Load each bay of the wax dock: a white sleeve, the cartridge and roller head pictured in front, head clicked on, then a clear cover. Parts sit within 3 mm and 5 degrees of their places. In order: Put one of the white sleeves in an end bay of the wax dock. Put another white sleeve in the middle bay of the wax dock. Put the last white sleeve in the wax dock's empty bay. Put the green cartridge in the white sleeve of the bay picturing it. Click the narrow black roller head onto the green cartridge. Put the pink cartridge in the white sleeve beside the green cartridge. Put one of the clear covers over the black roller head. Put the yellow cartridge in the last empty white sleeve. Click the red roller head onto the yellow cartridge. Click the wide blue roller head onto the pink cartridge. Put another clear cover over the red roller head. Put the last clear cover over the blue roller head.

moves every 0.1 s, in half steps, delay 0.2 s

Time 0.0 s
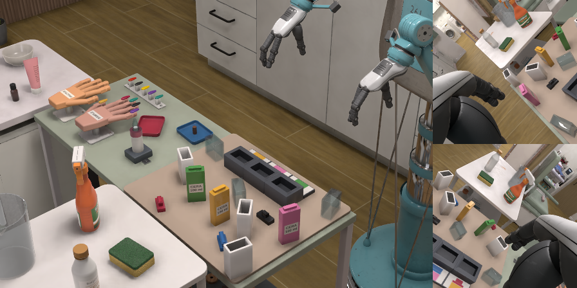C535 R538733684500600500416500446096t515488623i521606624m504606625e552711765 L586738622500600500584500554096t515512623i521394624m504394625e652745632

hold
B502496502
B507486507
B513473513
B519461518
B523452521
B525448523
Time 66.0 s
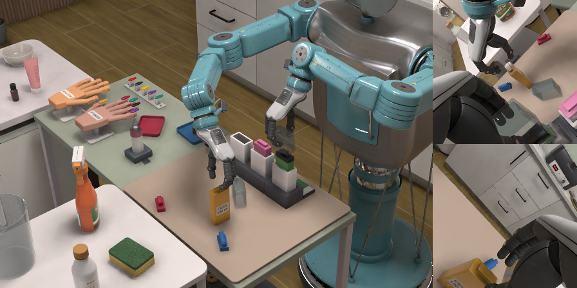C535 R492782614487599490558500419037t515521625i521573625m504573626e497739705 L534767637512599502577490563026t515474624i521433625m504433625e594718595

L500512500
L502510500
L504508500
L506508501
L508510501499500508500
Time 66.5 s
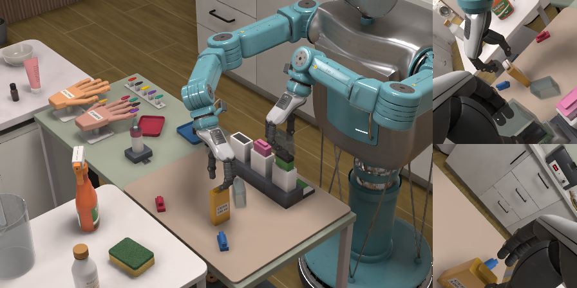C535 R492782614487599490558500419037t515521625i521573625m504573626e497739705 L534770637512599502577490563026t514474624i521433625m504433625e594718595

L508510501498500518500
L508510501496500520500
L506510501496500516500
L504512502499500510500
L502512502
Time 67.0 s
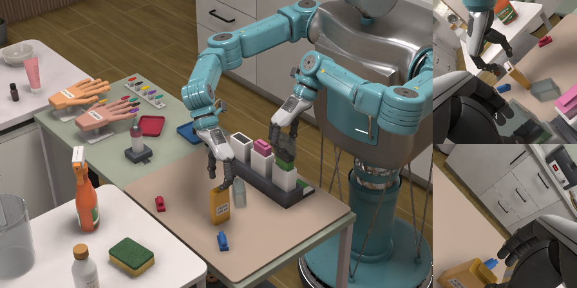C535 R492782613487599490558500419037t515521625i521573625m504573626e497739705 L535772637502600500577498564026t514474624i521433625m504433625e597720593

L500508500
hold
hold
R500510498 L500514500500502500500
R500524498500498502500 L500526498
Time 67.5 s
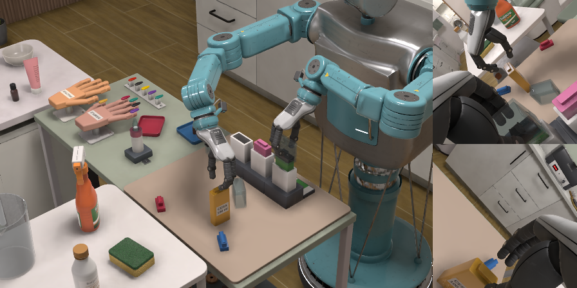C535 R492782614487599490558500419037t515521625i521573625m504573626e497739705 L535774637498600500577502564026t514474624i521433625m504433625e597722592

R500538498 L500528498500502500500
R500542500t500504500i500497500m500497500 L500522498500502500500t501488497i500508497m500505498
R500536500t500506500i500495500m500494500 Lt500496499i500503499m500502499
R500526500i500495500 L500504500t500501500i500499500m500499500
R500514500t500505500i500495500m500494500 Lt500501500i500498500m500498500
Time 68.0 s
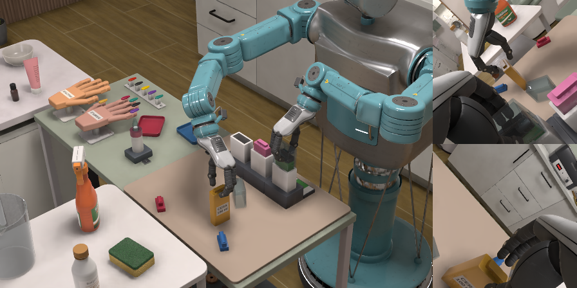C535 R492789613486599490559500419036t515522625i521572625m504572626e497742705 L535780637498600500578502562026t514474624i521433625m504433625e597725592

Rt500505500i500495500m500494500 Lt500501500i500498500m500498500
Ri500495500m500494500 Lt500502500i500498500m500498500
Rt500499500i500495500m500499500 Lt500506500i500495500m500494500
Rt500504499i500498499m500498499 Lt501505500i500495500
Rt501512497i500495498m500496498 Li500496500
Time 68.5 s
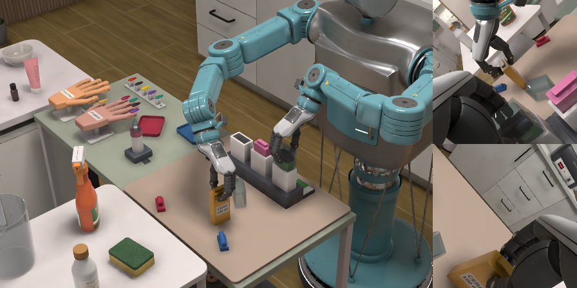C535 R492792613486598490559500419021t515528625i521565626m504564626e498745705 L535780637498600500578502562031t514477624i521431625m504430625e597726592

Rt501518495i500492497m500494498
Rt501518494i500490497m500494497
Rm500493498
R500488502500502500500t502522493i499486496m500491497e496486504 L500490500t500497500i500501500m500501500
R500468502500508498500t502523492i499486495m500491496 L500472500t501491499i500505499m500503499
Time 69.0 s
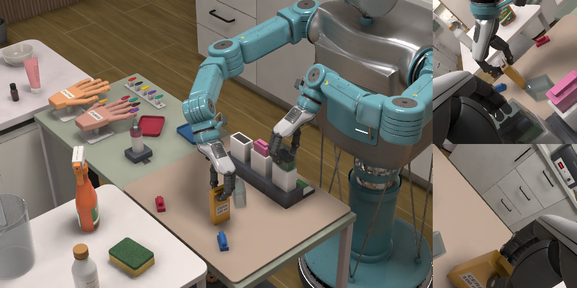C535 R492793613486598490559500419019t515530624i521563625m504563626e498745705 L535780637498600500578502562041t515481624i521425625m504425625e597726592

R503444510500518498500i499485495 L500450498500502500500t500498500i500501500m500501500
R508430525500528498500m501491496 L499428494500504498500t500492499i500505500m500503500e516456500
R510424539500536498500 L496424483500508498500t499503501i500499501m500501501e524454498
R511428549500538498500 L493434473500508498500
R515436554502540496500 L490460457500508498500m500499500
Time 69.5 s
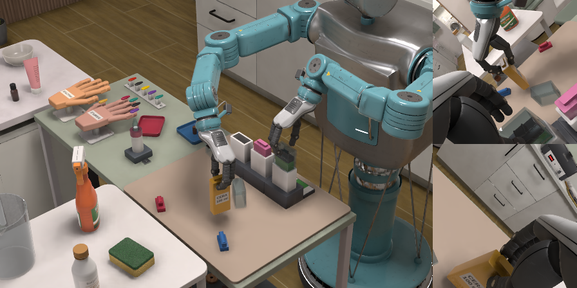C535 R492783616486599492549500413018t516530624i521563625m504563625e494738710 L535771636498600500579501561033t515476624i521428625m504427625e599720592

R514444556502540496500 L486484440498510498500t500502500
R514450556500540496500e486450555 L483502432500510498500
R514452558500540496500 L483512430500510500500
R514454558500540496500 L488518442500508500500
R514456558502540496500 L493520465
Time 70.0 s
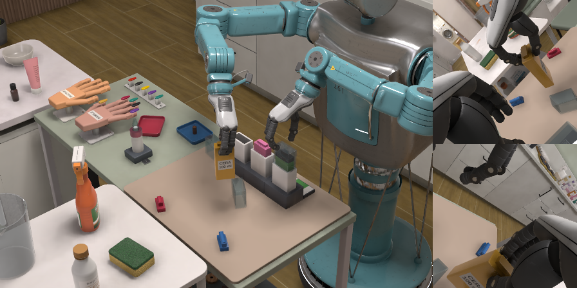C535 R496766630486599497515499401018t516530624i521563625m504563625e488725726 L532761624500600500584500554037t515479625i521427626m504427625e608718588

R514458558500540496500 L497514486
R514458560500540496500 L498508496498500500500
R514458560500540496500
R516460562500540498500
R518466564500540498500e508464537
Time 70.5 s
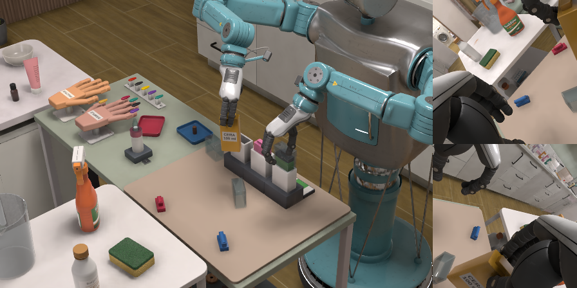C535 R500755646488599502479499402018t515530624i521563625m504563625e487715738 L530765616500600500586500551037t515479625i521427626m504427625e612722586

R517472570500540498500
R515486570500540496500
R516508564500536496500
R513536552500534498500
R508562537500534498500
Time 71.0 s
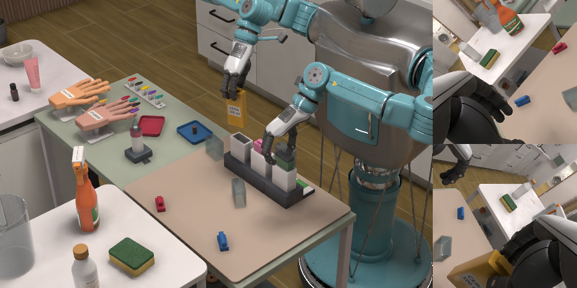C535 R504747663492600504445499416018t515530624i521563625m504563625e489707747 L530765616500600499586500551037t515479625i521427626m504427625e612722586

R504568521500530498500
R501558508500522498500e496512483
R502536502500514500500
R502516500
hold
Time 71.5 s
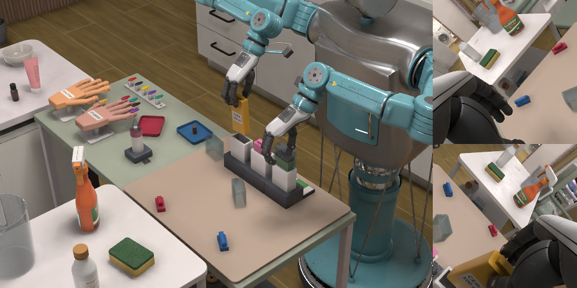C535 R506761672495600506425500434018t515530624i521563625m504563625e488710748 L530765616500600499586500551037t515479625i521427626m504427625e612722586

hold
hold
R500502500
R500506502496498500500
R500510502
R500510502
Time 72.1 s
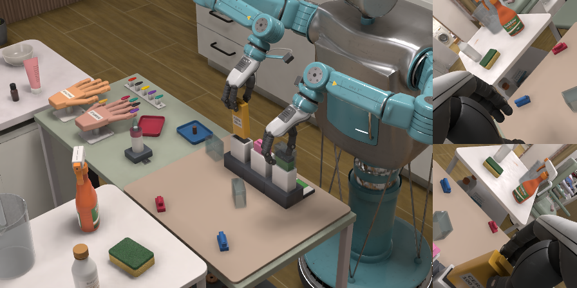C535 R506763672495600506423500436018t515530624i521563625m504563625e488711747 L530765616500600499586500551037t515479625i521427626m504427625e612722586

R500510500
R498510502
R496508504
R500508502502500502500
R504508496506500505500
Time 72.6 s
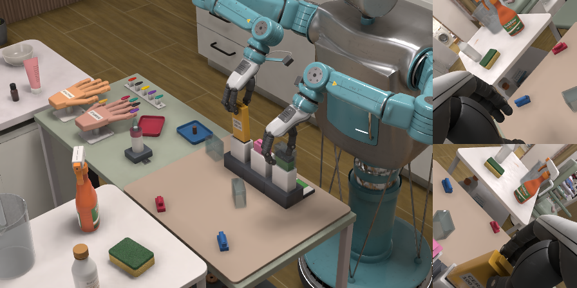C535 R506766672495600504423499436018t515530624i521563625m504563625e487713748 L530765616500600499586500551037t515479625i521427626m504427625e612722586

R507508493508500505500
R507506491508500505500
R507506491507500507500
R507504493505500507500
hold
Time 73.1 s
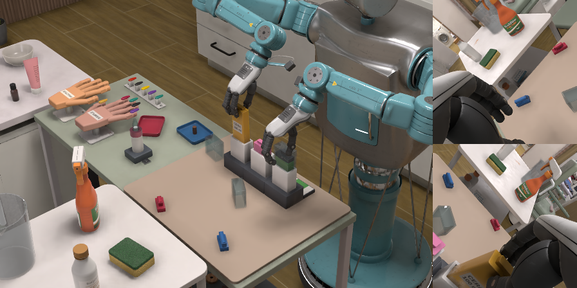C535 R507768672492599509423499436018t515530624i521563625m504563625e487712743 L530765616500600499586500551037t515479625i521427626m504427625e612722586

R500500500
hold
hold
R500514500
R500528500
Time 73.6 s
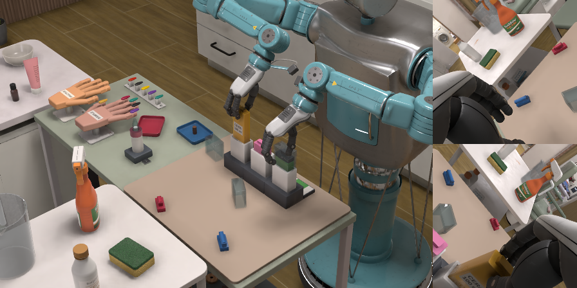C535 R507768671489599511423498436018t515530624i521563625m504563625e488712740 L530765616500600499586500551037t515479625i521427626m504427625e611722586

R500544500
R500552500
R500556500e497524486
R500552500
R502540500
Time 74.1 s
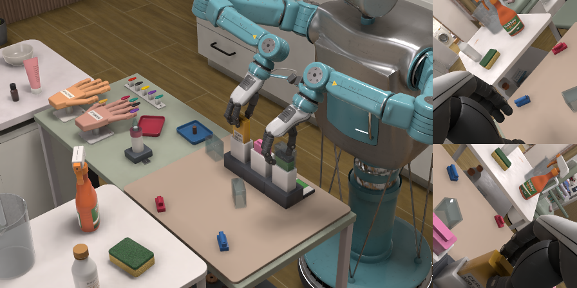C535 R507777671489599511423499436018t515530624i521563625m504563625e486716738 L530765616500600499586500551037t515479625i521427626m504427625e612722586

R500526500t501518495i500489497m500494498
R500512500t500506498i500496499m500498499
R500504500t500499500i500501500m500501500
Rt500499500m500501500
Rt500499500i500502500m500502500
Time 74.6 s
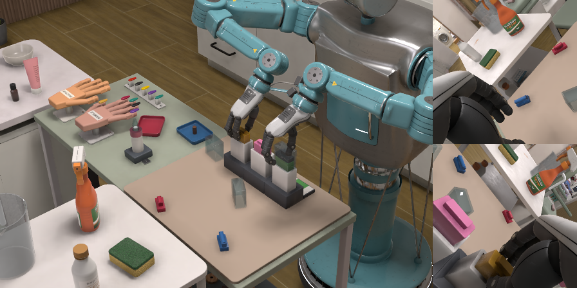C535 R507786671489599511423498436019t515530624i521563625m504563626e486721736 L530765616500600499586500551037t515479625i521427626m504427625e612722586

Rt500498500i500502500m500502500
Rt500495500i500506500m500506500
Rt500494500
Rt500496500
Rt500499500
hold
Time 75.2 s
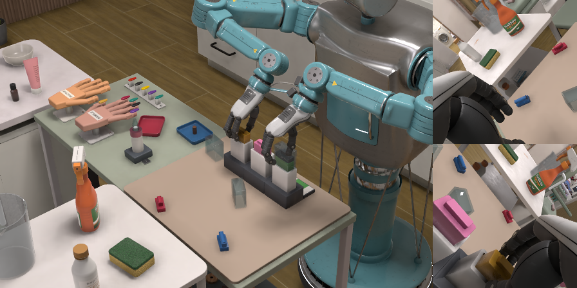C535 R507786671489599511423498436031t515524624i521570626m504570626e486721736 L530765616500600499586500551037t515479625i521427626m504427625e612722586

hold
R500478500t500499500i500502500m500502500 L489512493500502500500
R500454500 L474526481500506500500
R498426500i500501500 L457542469500510500500
R498408498t500499500e512446519 L446556462500514500500e488520501
R496394496 L438564458502518500500e479534504
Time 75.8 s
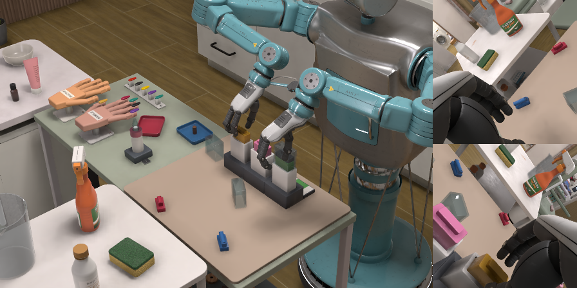C535 R507780671489599511423498436036t515522624i521572626m504572626e486719737 L527769613501600499588500548037t515479625i521427626m504427625e611723586

R496390496 L434564453500520502500
R493390491 L432568453500520502500
R487394487 L432568453500520502500
R482408478500504498500 L432568453500520502500
R477428472500506498500 L434566455500520502500
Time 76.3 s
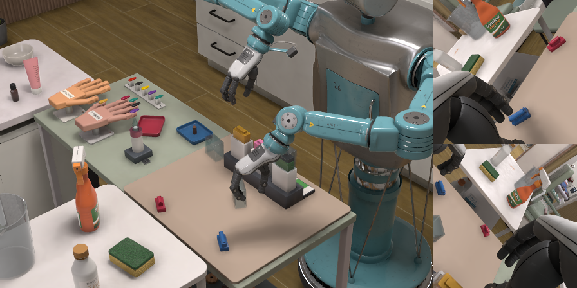C535 R506751669489599511423498436037t515521624i521572626m504573626e490705742 L510786602501600500594499533037t515479625i521427626m504427625e604733588

R470460463498508498500e512482479 L440560460500518502500
R464492458498510500500 L447552464500514502500
R453524447496512500500 L466542476500508502500
R444544436494516497500 L481530488500504502500
R434552433494518495500 L492516495
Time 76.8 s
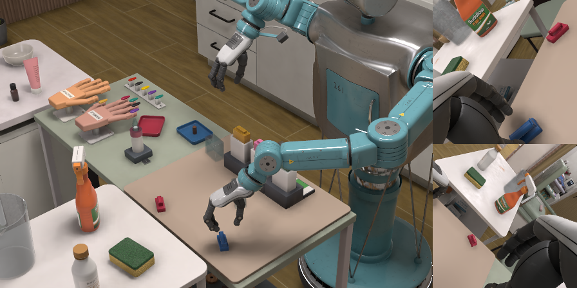C535 R499740660491599511419499441037t515521624i521572626m504573626e493699738 L495801591501600501598499519037t515479625i521427626m504427625e591744595

R430554435494520497500 L498504498
R426556440494520497500e501534450
R421556444492522497500e503532454
R415556449492522497500e502538456 Le498492500
R414556455492520499500e504542456
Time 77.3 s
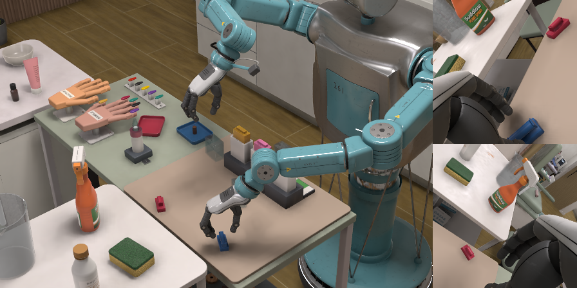C535 R481753643497600508410501456037t515521624i521572626m504573626e493708725 L493804590500600500598500518037t515479625i521427626m504427625e589747598

R415554463492518499500e506540456
R419558468494518499500
R429574471494518499500
R442588476494516499500
R459600484496510502500
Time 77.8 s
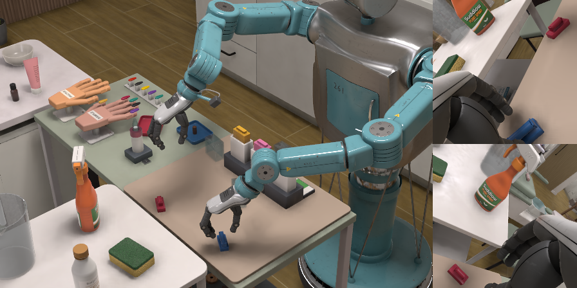C535 R459768633501600503404501472037t515521624i521572626m504573626e495718713 L493804590500600500598500518037t515479625i521427626m504427625e589746598

R473606489498504502500
R485608492498502502500
R490600495e512550485
R496578500
R500550500
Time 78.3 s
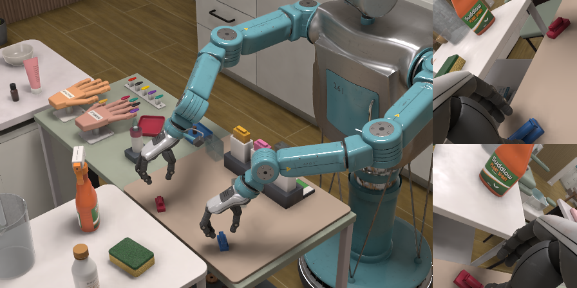C535 R451794629501600500402501479037t515521624i521572626m504573626e497735704 L493804590500600500598500518037t515479625i521427626m504427625e589746597

R500526500
hold
hold
hold
R500520500
R502538498t500503500i500497500m500496500
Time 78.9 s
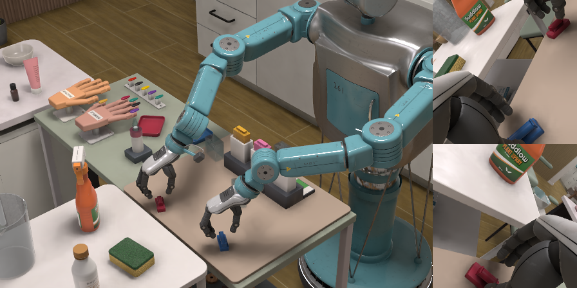C535 R451804629500600500402500479037t515521624i521572626m504573626e499741703 L493804590500600500598500518037t515479625i521427626m504427625e589746598

R502546498t500505500i500494500m500494500
R500538500t500505500m500494500
R500522500t500505500i500494500m500494499
R500508500t500504500i500494500m500494499
Rt500504500i500494500m500494500
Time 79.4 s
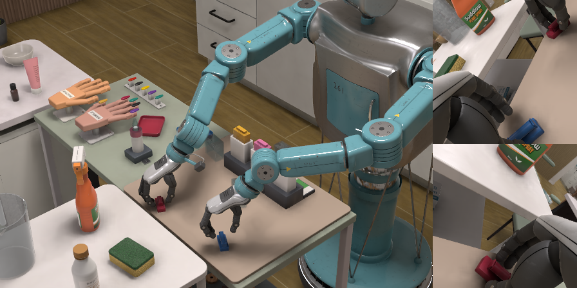C535 R451812629500600500402500479027t515525624i521567626m504567626e501746701 L493804590500600500598500518037t515479625i521427626m504427625e589746598

Rt500499500i500494500m500495500
Rt500506498i500496498m500499499
Rt501516496i499492497m500497498
Rt503525492i499488495m500495497
Rt503525492i499486495m500493497
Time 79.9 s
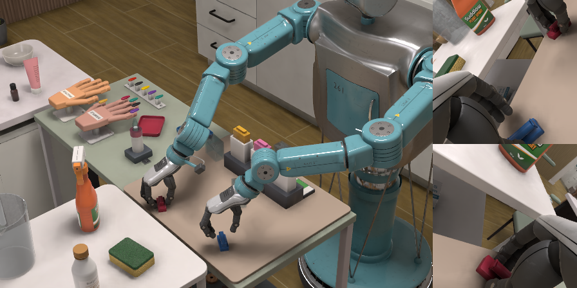C535 R451813629500600500402500479020t515527625i521561626m504561626e501747701 L493804590500600500598500518037t515479625i521427626m504427625e589746598

Rt503525491i499484494m500491496
R504494502
R508484505500498500500
R519470514500496500500m501492497
R539460528502492498500
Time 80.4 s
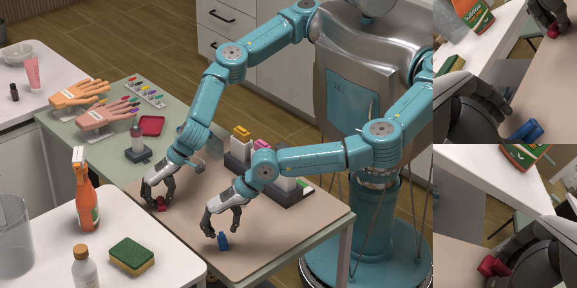C535 R451813629500600500402500479017t515530624i520561625m504562625e501746701 L493804590500600500598500518037t515479625i521427626m504427625e589746598

R558454542502488496500e453446568
R571448551503484494500e458440574
R577446556505482492500
R577444556505480492500
R579446556507480495500
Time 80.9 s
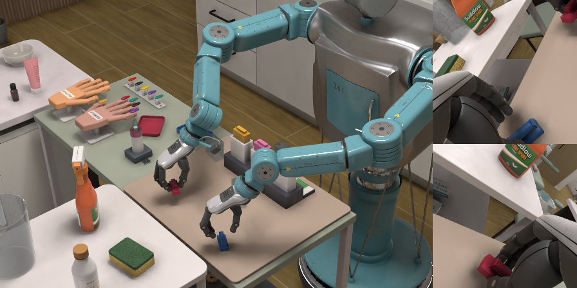C535 R462802637502600501404502471017t515530624i520562625m504562625e491735716 L493804590500600500598500518037t515479625i521427626m504427625e589746598

R579444556507480495500
R579444556507478493500e491460553
R579444556507478493500e495458548
R579444556507480495500e500460540
R579444554507482495500e502462536
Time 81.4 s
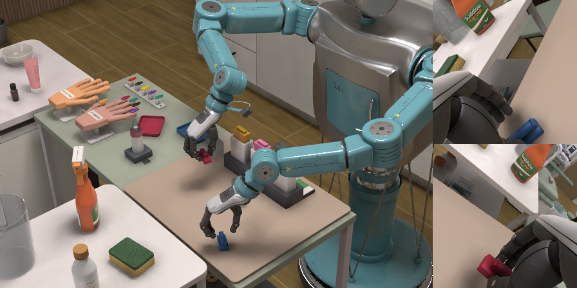C535 R483788652505600506412507454017t515530624i520562625m504562625e486725732 L493804590500600500598500518037t515479625i521427626m504427625e589746598

R575448552507482495500
R568456547507484495500
R551472535504490496500
R530492521502494498500
R515502510502496498500
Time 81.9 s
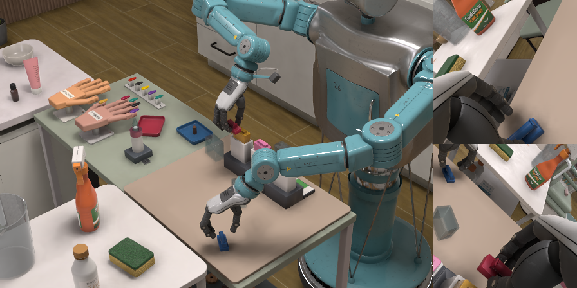C535 R503774666507599512421513440017t515530624i520562625m504562625e486716742 L494804590500600500598500518037t515479625i521427626m504427625e589746598

hold
hold
hold
R498504498504500496500
R498508496511500493500
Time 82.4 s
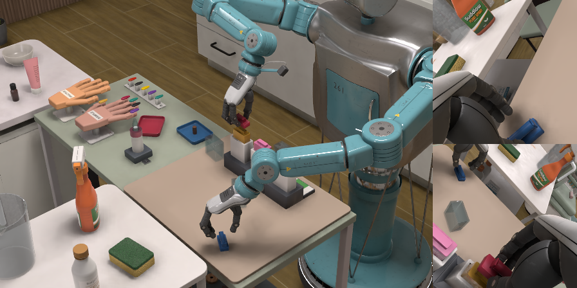C535 R507773669508599513423514438017t515530624i520562625m504562625e486715743 L493804590500600500598500518037t515479625i521427626m504427625e589746598

R498512496513502491500
R496512496515502491500t502524491
R496512498513500493500
R498512498
R500510500
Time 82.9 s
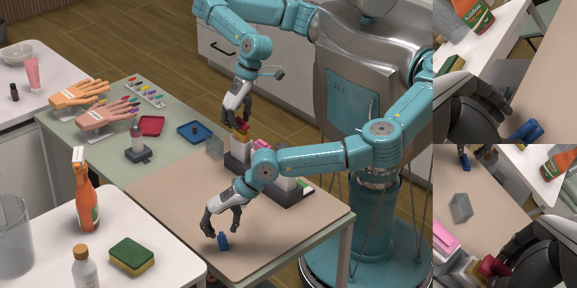C535 R507775669514596523424525441017t515530624i520562625m504562625e486716739 L493804590500600500598500518037t515479625i521427626m504427625e589746598

R500510500
R502508502
R503504506
R503500510496500502500
R503500510487500507500e500494520
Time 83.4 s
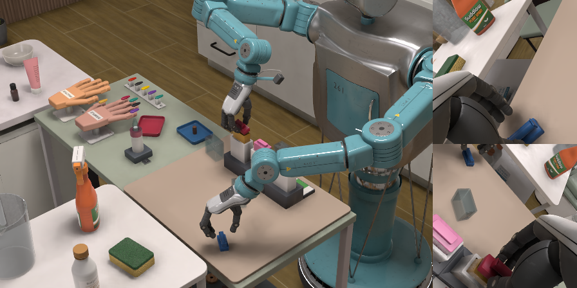C535 R507778669515596524424527441017t515530624i520562625m504562625e486717738 L493804590500600500598500518037t515479625i521427626m504427625e589746598

R503502508479500512500
R503506506476498516500
R503508506476498516500
R503510506481500512500
R504514504485500507500
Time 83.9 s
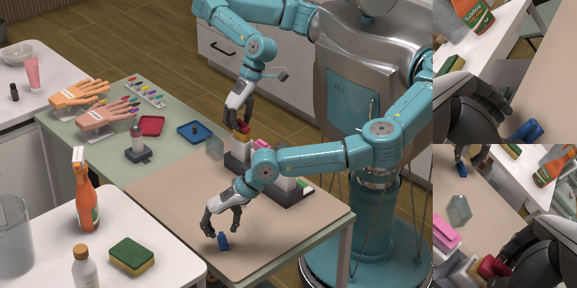C535 R507778671505599510423510437017t515530624i520562625m504562625e486717743 L494804590500600500598500518037t515479625i521427626m504427625e589746598

R502516500494500503500
R500518498
R498522498
R500526500
R500528502
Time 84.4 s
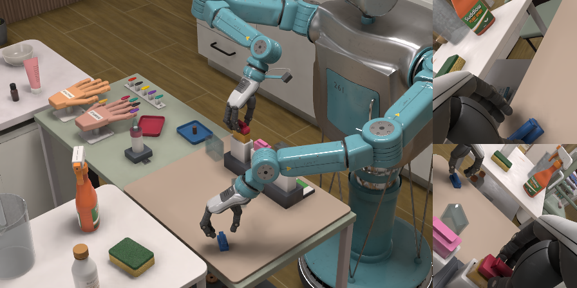C535 R507779670500600500423500437017t514530624i520561625m504562625e485719746 L494804590500600500598500518037t515479625i521427626m504427625e589746598

R500532502
R500534502
R502530502
R502532502
hold
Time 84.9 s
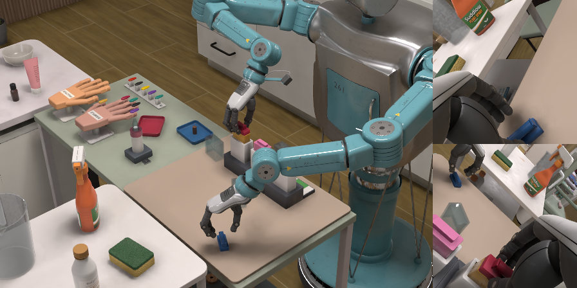C535 R507781670499600500422499437017t514529624i520560625m504561624e485720746 L494804590500600500598500518037t515479625i521427626m504427625e589746598

hold
R502516504
R501502506
R502498504
R502494504
R500494502
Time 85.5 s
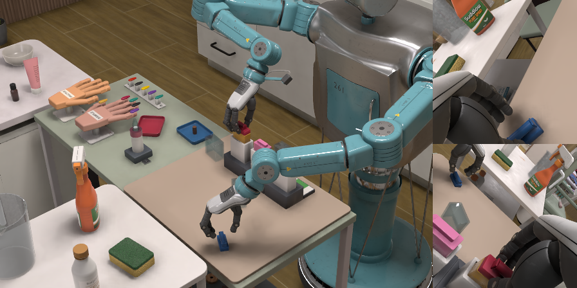C535 R507780670500600500423500437017t514529624i520561625m504561625e485720746 L494804590500600500598500518037t515479625i521427626m504427625e589746598

hold
hold
hold
R500502498 L500520500
R498506498500502500500t502519494i500488496m500494497e500496496 L500540500t500496500i500504500m500503500
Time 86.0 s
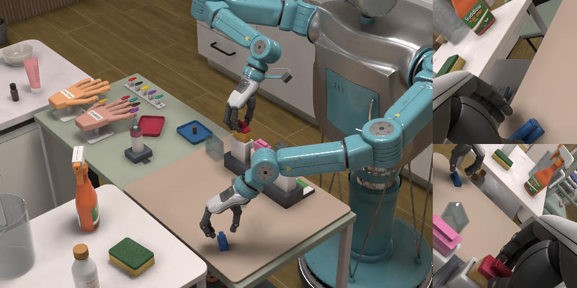C535 R507779671500600501423501437017t514530624i520561625m504562625e485720746 L493804590500600500598500518037t515479625i521427626m504427625e589745598

R498506498t501506499i500496499m500498499 L498546500t500494500i500506500m500505500
Rt500499500i500501500m500501500 L498540500i500506500m500505500
Rt500499500m500501500 L500522500t500495500i500506500m500505500
Rt500499500i500502500m500502500 Lt500495500i500506500m500505500
Rt500498500i500502500m500503500 L500502498t500495500i500507500m500505500
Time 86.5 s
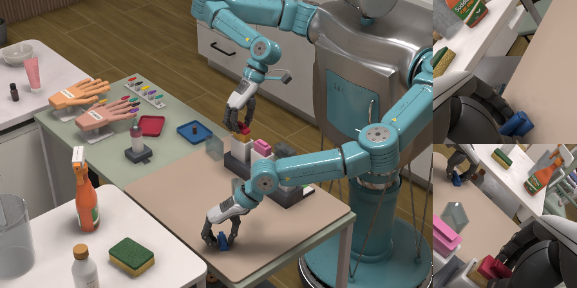C535 R507780671500600501422501437021t514527624i521562625m504563625e485719746 L493813590500600501598500518026t515474625i521433626m504432625e588750599

Rt500495500i500507500m500506500 Lt501500500i500502500m500506500
Rt501495500m500506500 Lt500498499i500503499m500501499
Rt501498500 Lt501488497i500509497m500503498
Ri500502500 Lt502478493i499514495m500505497
Lt502473490i499517493m501507497
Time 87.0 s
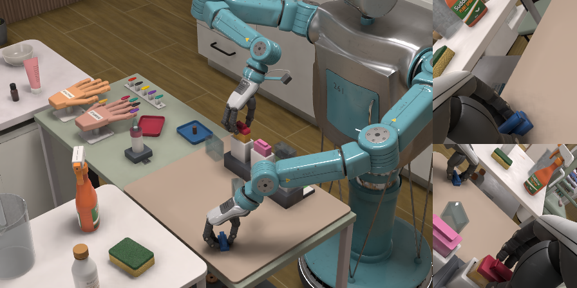C535 R507780671500600501422501437032t514523624i521569625m504569625e485719746 L493813590500600500598500518020t515472625i521438626m504437625e588751599

hold
R500490500t500495500i500506500m500506500 L502494504498498498500t503475491i499517493
R500474500t500494500i500507500 L503484508m500508497
R498464502m500505500 L510470523500496498500
R491462507 L520462544500490498500
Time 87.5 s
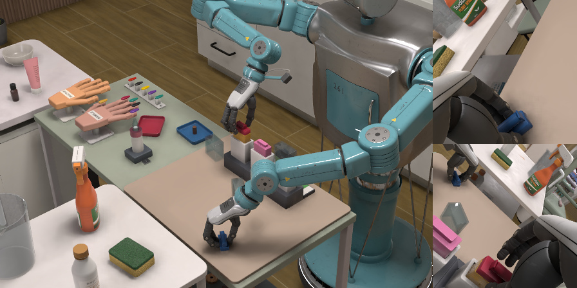C535 R507779670500600501422501437038t515521624i521573625m504574625e485719746 L494812591501600500598499518017t515470624i520439625m505437625e588750599

R476470520500502500500 L527454567500486496500
R458486534500504500500 L532448580501482494500e514456485
R445504547498504500500 L533444588501480494500e503454494
R438520552498506500500 L535444590501478492500
R441540550500506500500 L537446590501478492500
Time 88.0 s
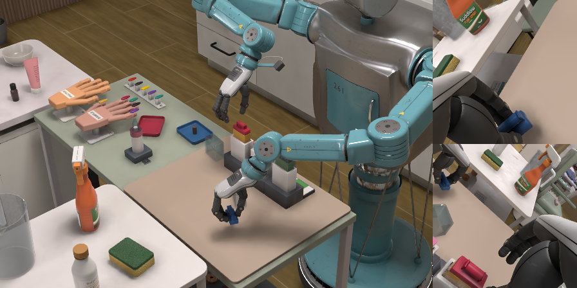C535 R501772675500600500421501439045t515517624i521577625m504577625e486717754 L500801606503600500596497529017t515470624i520439625m504438625e592743595

R450558541500506500500 L537444588501478492500
R465572531500506502500e505532533 L535444588501478492500
R478578520500506502500 L535444590501478492500
R489572509 L537444590503478492500e464456535
R496556504500502500500 L537446590503480492500
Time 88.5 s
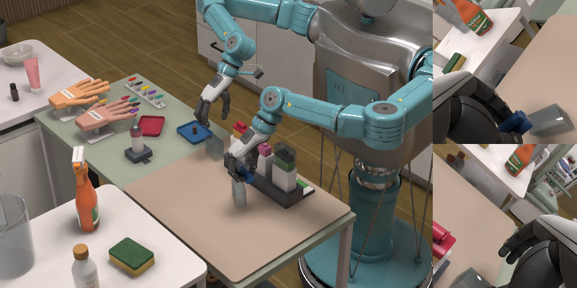C535 R488785686500600500418500443045t515517624i521577625m504577625e487726770 L510786629509600501587492548017t515470624i520439625m504438625e589733597

R500532500 L534450584503482492500
R500512500 L531456575501484494500
R500502500 L524470557500488496500
L513492533500494496500
L505504515
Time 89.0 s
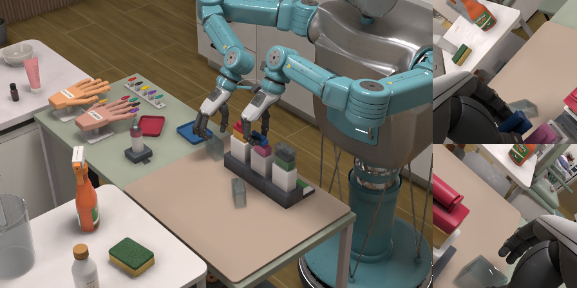C535 R487796687500600500417500444045t515517624i521577625m504577625e487731770 L519773650513599504578487562017t515470624i520439625m504438625e580723607

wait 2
L500500500
hold
L500500500502498498500
L498504500505498494500
L496510500507500491500
